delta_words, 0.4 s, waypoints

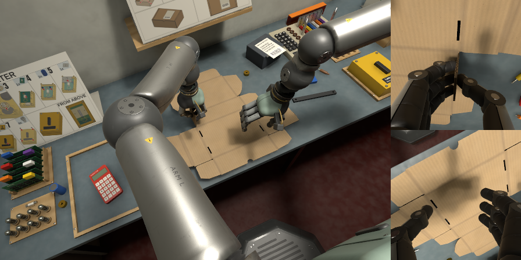R 141 651 403, -28 96 2, -96 -28 -4, 74, tips 0 -46 145, 23 46 147, 0 46 147, -23 45 147. L -83 694 487, -3 100 6, -93 -1 -38, 0, tips 0 8 144, 23 -7 147, 0 -7 146, -23 -6 146. Base. Camera 763, -9 85 51, 99 11 0

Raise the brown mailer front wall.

R right 30 down 14 near 70 tipaway 2 cw 22 tipleft 18 open 1t500500500i500500500m500500500r500500500 L right 5 up 21 away 7 tipnear 5 tipright 2t500476485i500515493m500512494r500513494 B500500500
